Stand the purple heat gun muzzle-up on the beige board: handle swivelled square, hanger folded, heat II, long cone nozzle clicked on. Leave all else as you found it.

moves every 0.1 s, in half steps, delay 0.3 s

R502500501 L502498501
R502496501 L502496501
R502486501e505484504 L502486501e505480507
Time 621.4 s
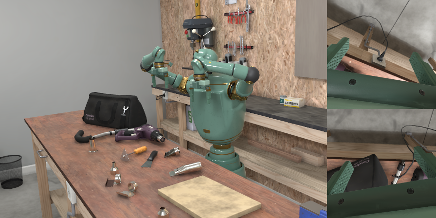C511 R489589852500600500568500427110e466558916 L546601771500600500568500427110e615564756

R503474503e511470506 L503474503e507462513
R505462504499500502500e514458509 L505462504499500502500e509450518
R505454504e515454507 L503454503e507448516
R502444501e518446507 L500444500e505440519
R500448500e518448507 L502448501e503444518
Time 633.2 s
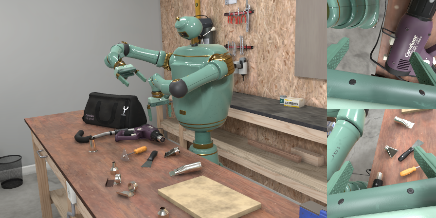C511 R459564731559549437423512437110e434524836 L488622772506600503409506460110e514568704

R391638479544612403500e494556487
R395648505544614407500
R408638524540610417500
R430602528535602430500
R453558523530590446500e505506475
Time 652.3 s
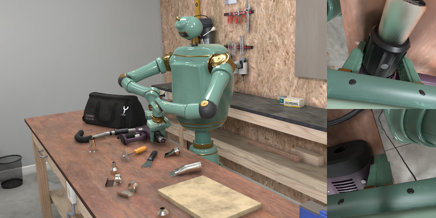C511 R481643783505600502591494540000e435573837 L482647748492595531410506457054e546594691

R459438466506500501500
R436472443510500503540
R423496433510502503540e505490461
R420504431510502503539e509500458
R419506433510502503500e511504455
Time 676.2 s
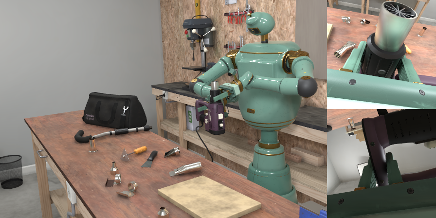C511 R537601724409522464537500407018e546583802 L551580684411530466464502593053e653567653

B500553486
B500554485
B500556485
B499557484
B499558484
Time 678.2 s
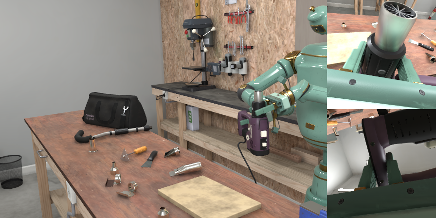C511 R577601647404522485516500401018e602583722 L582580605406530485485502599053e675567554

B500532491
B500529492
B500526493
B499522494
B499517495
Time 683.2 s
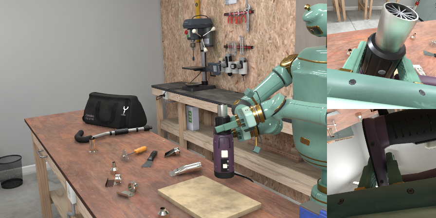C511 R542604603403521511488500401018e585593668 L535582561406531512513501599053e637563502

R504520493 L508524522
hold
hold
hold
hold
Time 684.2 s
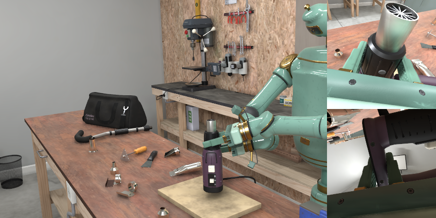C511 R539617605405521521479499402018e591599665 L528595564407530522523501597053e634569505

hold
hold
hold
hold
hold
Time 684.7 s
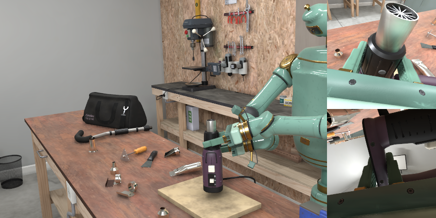C511 R539617605405521521478499402018e591599665 L528595564407530522523501597053e634569505

hold
hold
hold
hold
L506500520
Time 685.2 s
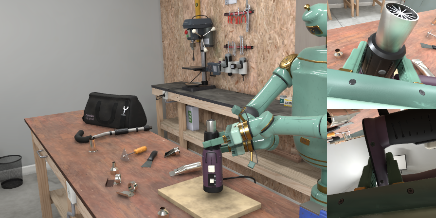C511 R539617605405521521478499402018e591599665 L528595564407530522523501597053e634569505

R502494492507502497500 L506502520509502498500
L504506519511502498500
R502494492509502498500 L504506519511500498500
R502494492507500497500 L504506519511500498500
R501494494507500497500 L504506521511500496500
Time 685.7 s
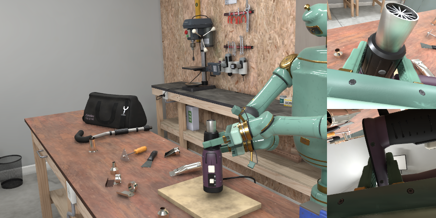C511 R539617605405521521478500402018e591599665 L528595564407530522523500597053e634569505

R501496494507502497500 L504508521
R502496492507502497500 L504508521509502498500
R502496492507502497500 L506508520509502498500
R504500491 L506508520
R504504493 L508510522
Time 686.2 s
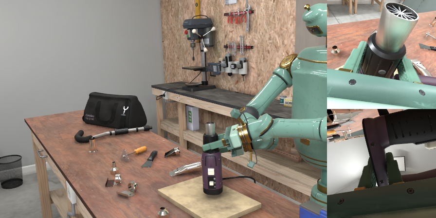C511 R538618605405522522478505403018e590599665 L527598563408531523523495597053e634571506

R504506491 L508510522
R502506490 L508510522
R502506490 L506512522
R502506492 L508512522
R502508492504500499500 L508516522
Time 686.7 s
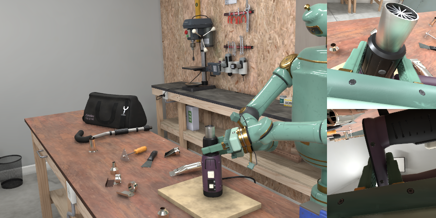C511 R538619606405522523478507403018e591599665 L527600563408531524523493597053e634572506

R500498500500500498500 L498498500500500498500
hold
R498496500
hold
hold
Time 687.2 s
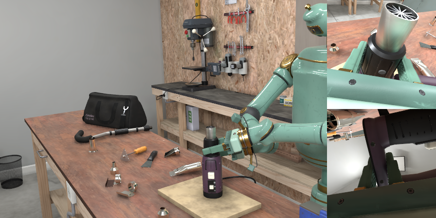C511 R539621606405522522478505403018e591599665 L528601564408530524523495597053e635573506

hold
R502500502502502500524 L502498502500498500527
hold
hold
R500498500500500500500
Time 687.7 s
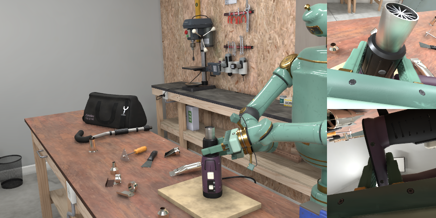C511 R538620605405522522479506403018e591599665 L527601563408531524523494597053e634573506

hold
hold
R511496498 L511496496
R528492493 L528490491
R549486488 L549484488
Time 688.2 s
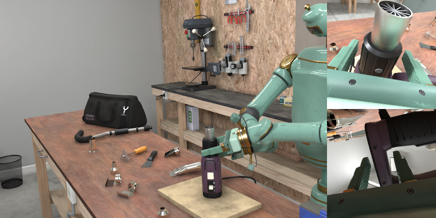C511 R538620606405522523478506403042e591599665 L527601563408531524523493597080e634573506

R568484485e550540486 L567478483
R576482487e564548485 L569476483
R575482493500500498500e568548487 L558478485
R554484513499500494500e550538506 L548482483498500498500
R521488545496500489500 L546484475497498495500
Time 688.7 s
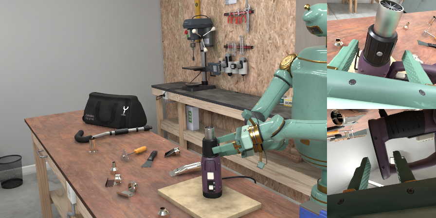C511 R549618603405523522479506403042e597604663 L538597560408531523522494597080e641571501

R496490581495500483522 L546484463498494489500
R482492611493500474500 L543486452495490483500
R472494629492500470500e493506613 L540486443494488480500
R462496635492498470500e487494622 L539486439494488478500
R448500632494498470500e485480623 L539488439494488478500
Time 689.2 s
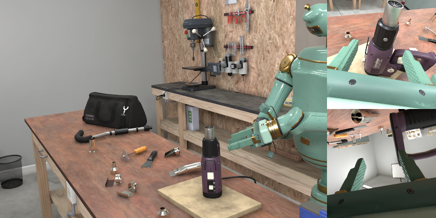C511 R557614614408534521480506402064e607614669 L551593553409536520519494598080e653565494

R437508628493500472500e479462624 L539488441492488478500
R425514619493500474500e473442623 L536488446494490480500
R412518611494500478500e472428615 L530490453495490483500
R405522605494498480500 L525492458495490485500
R402524600494498480500 L522494464495492487500
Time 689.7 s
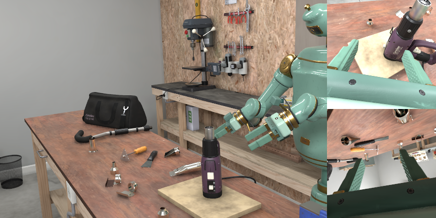C511 R545615648420558516483504402064e604610701 L562590538416553508508497600080e664554489

R400526600494498480500 L518494471496494489500
R400526598496498481500 L515494478498496491500
R405524595496498481500 L511496486
R413522586495498483500 L506498493
R431518570495498487500
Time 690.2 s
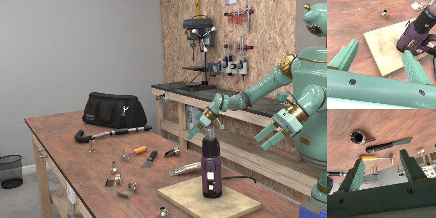C511 R519622675433573512484502401064e599593725 L568588528422563501501500600080e671550488

R449514551498500491500
R469510530499500496500
R487506512
hold
hold
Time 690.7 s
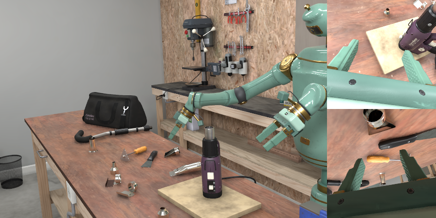C511 R500627694443581509485500401064e594585726 L569588527423564500500500600080e672549488

hold
R502500500
B500498501
B501493503
B502485506
B502477509
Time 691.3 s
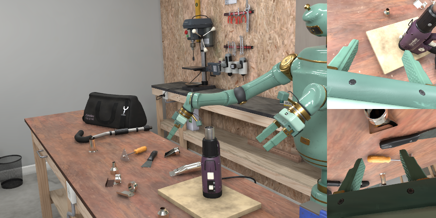C511 R500627694443582509485500401064e594585726 L569588527423564500500500600080e672549488

B503470512
B504463515
B505456518
B506451521
B507446522
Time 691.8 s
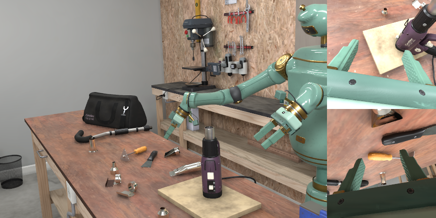C511 R495627698443582507488500401064e588585732 L568588533423564498498500600080e673549497

B507442523
B507440525
B507439526
B508438525
B508438525
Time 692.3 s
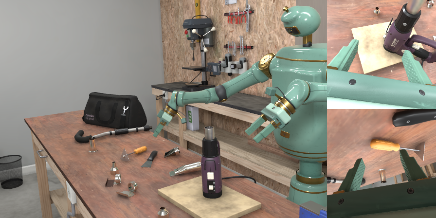C511 R479627709442582503495500400064e570585750 L565588550423564493490500600080e672549521

B507440524
B507443523
B506448522
B505453520
B505458517
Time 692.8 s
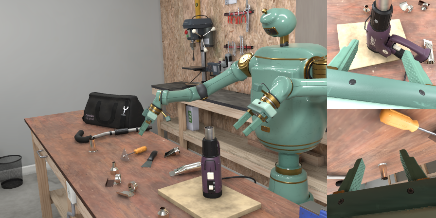C511 R460627721442582498505500400064e546585770 L560588570424564485481500598080e669549552

B504464515
B503471512
B502479508
B502487505
B501494502
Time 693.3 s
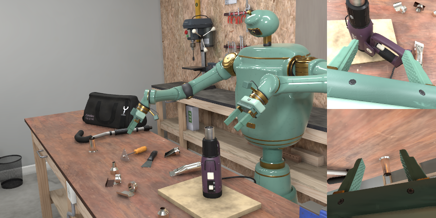C511 R445627728443582494511500401064e527585783 L555587585426564480474500597080e665549574

B503495502
B508491503
B514485506
B519479507
B523474509
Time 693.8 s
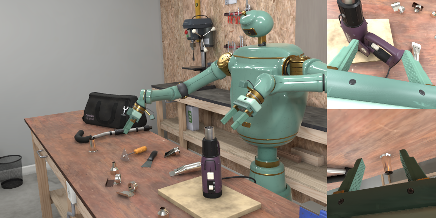C511 R440627730443582493513500401064e521585786 L553588589426564479473500596080e663549580

B526472510
B527471511
B526471511
B525472510
B522475509
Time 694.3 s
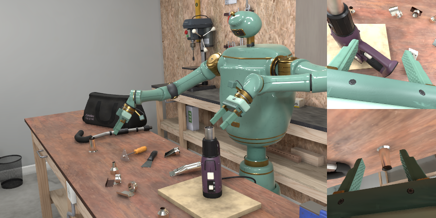C511 R425627729443582491516500401064e505585788 L542587591426564477470500595080e652549585

B518479507
B513485505
B508492503
hold
hold
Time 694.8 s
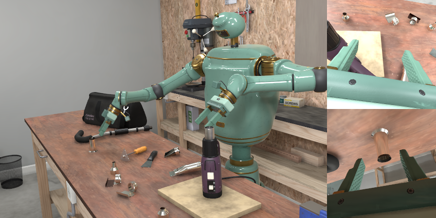C511 R407627728443582489519500402064e485585789 L528588594427564474467500594080e639549592

hold
hold
hold
hold
hold
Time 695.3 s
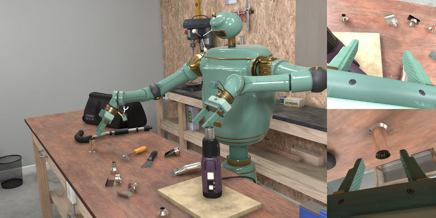C511 R404627727443582489520500402064e482585789 L527588594427564474466500594080e637549592

hold
hold
R485522498
R470544496
R460560492
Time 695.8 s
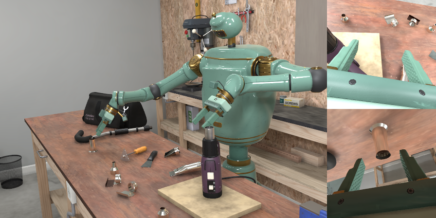C511 R404627727443582489520500402064e482585789 L527588594427564474466500594080e637549592

R458564493
R462556493500498500500
R471542494500498500460
R483522497499500502460
R496508500499500502460
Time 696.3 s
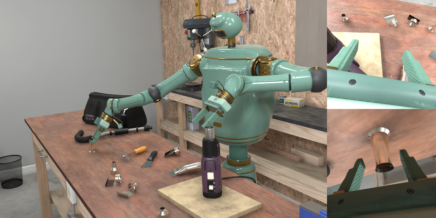C511 R397638726444582489520500402064e481588780 L526588594428564474466500594080e637549592

R501504503502500501490
R501504503503500499490
R501504503501500498490
R501500503
R499476502
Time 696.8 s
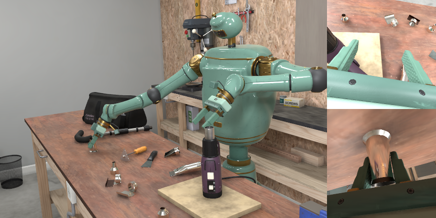C511 R392644725443582488521500402032e480589775 L527587594427564474466500594080e637549592

R501446498
R514414485500498500500
R530400467500492500500
R552404438500486500500
R571420415500480500500e493486493
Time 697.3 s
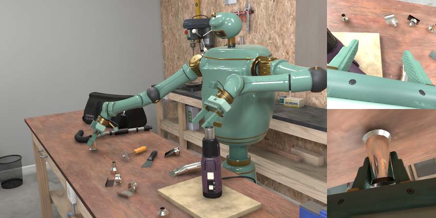C511 R392639725444582488521500402032e480587776 L526588594428564474466500594080e637550592

R585430400500476500500
R590434396499474497500
R591436394499474497500
R591436394500474500500
R591436394500474500500
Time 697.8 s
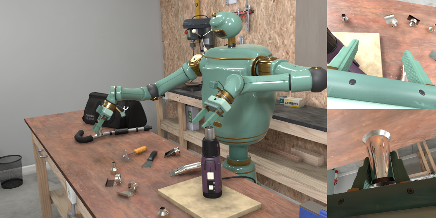C511 R407616708445581481534501406032e478584777 L526587594427564474466500594080e637549592

R591436394498474499500
R590436396499474497500
R592436397501474498500
R592436397500474500500
R592438397500474500500
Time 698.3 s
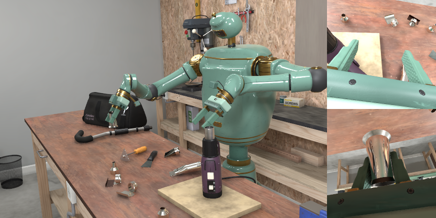C511 R430600681452582469554500416032e476582762 L526588594428564474466500594080e637549592

R591438398500474500500
R590436400500476500500
R584442409498478499500
R575448419498480499500
R555460440497484501500
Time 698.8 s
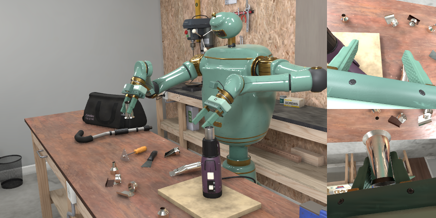C511 R453584653461582459572500431032e478573739 L526588594428564474466500594080e637549592

R540472459499488502500
R520486479
hold
R500498500
hold
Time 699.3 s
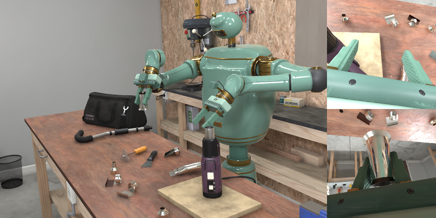C511 R470572634467582453582500443032e484563722 L527588594428564474466500594080e637549592

B500501501
B501507507
B504518519
B506530531
B507540542
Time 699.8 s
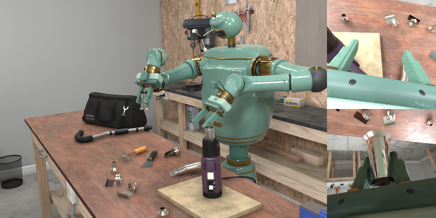C511 R471571632468582452583500444032e485563721 L527587593428564474466500594080e637549592

R506500495 B508547549
R504498501500500500500 B508550552
B508548550
B507543545
B506534535
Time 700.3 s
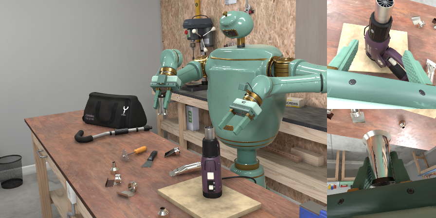C511 R494572599475582449590500456032e494563693 L554588568432564464453500588080e660549584

B504522523
B502510510
hold
hold
hold
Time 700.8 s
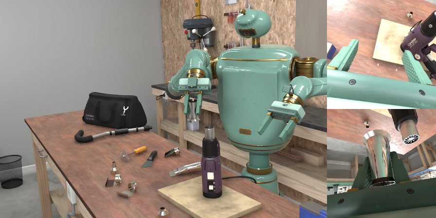C511 R519572572481582446595501468032e508563662 L583588549437564456442500582080e689549578

hold
hold
hold
hold
hold
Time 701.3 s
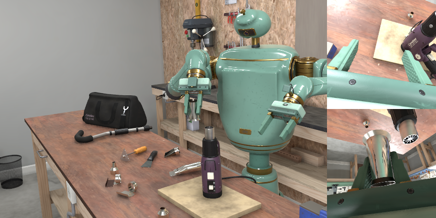C511 R519572572482582446595500468032e508563661 L583588549437564456442500582080e689549577

hold
hold
R516500482
R534500460
R549500441
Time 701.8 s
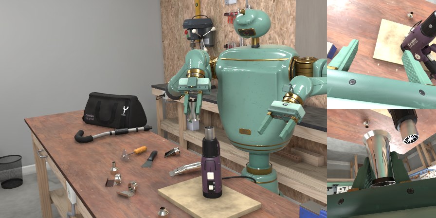C511 R519572572482582446595500468032e508563661 L582588549437564456442500582080e689549577

R553502437
R543510449
R528516466
R515512484
hold
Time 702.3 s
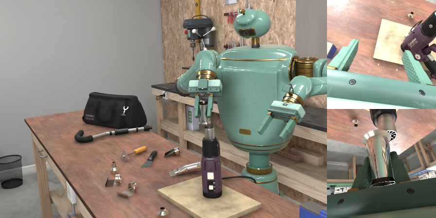C511 R528573560482582446595500468032e519558654 L583588549437564456442500582080e689549577

hold
hold
hold
R500504500
R499508499
R500510500
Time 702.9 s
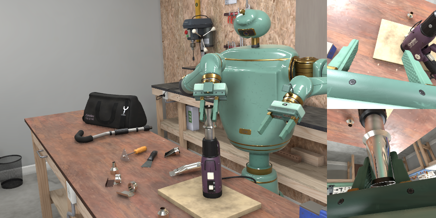C511 R531575557482582446595500468032e523558651 L582588549437564456442500582080e689549577

R499510501
R499510501
R501510501
R501512501
R500514500
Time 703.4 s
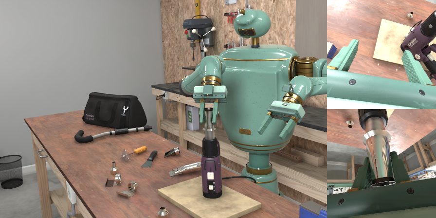C511 R530577557482582446595500468032e523559651 L582588549437564456442500582080e689549577

R497516500
R499518501
R500520500
R499524499
R497526497
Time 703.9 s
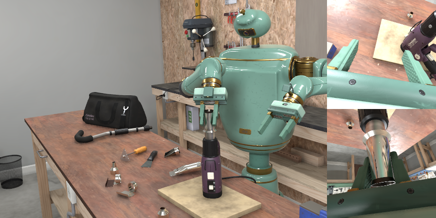C511 R531579557482582445595500468032e523560652 L583587549437564456442500582080e689549577

R497524497
R499500499
R497500497
hold
hold
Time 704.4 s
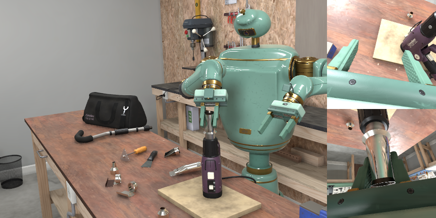C511 R531580557481582445595500468032e523561652 L583587550437564455442500582080e689549577

hold
hold
R499498499
hold
R500496500
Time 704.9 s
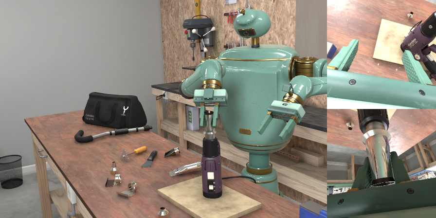C511 R531580557482582446595500468032e523561652 L582587549437564456442500582080e689549577

R500496503
hold
hold
R501498501500500500538
hold
hold
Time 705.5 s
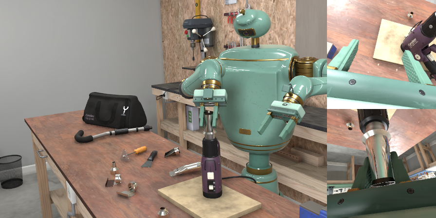C511 R530580557482582446595500468032e523561652 L582588549437564456442500582080e689549577

R500498503
R504484513
R506466524
R512452536
R515446546
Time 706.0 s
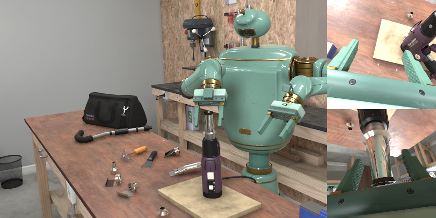C511 R531579557482582446595500468070e523561652 L582588549437564456442500582080e689549577

R518452554
R521466560
R518480554
R514488542
R508494523
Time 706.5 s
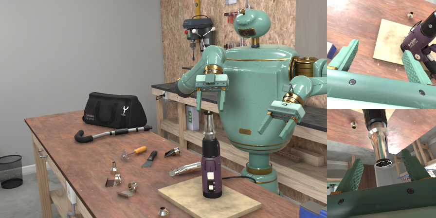C511 R534568568482582445595500468070e519559654 L582588549437564456442500582080e689549577

hold
hold
hold
hold
B495502500
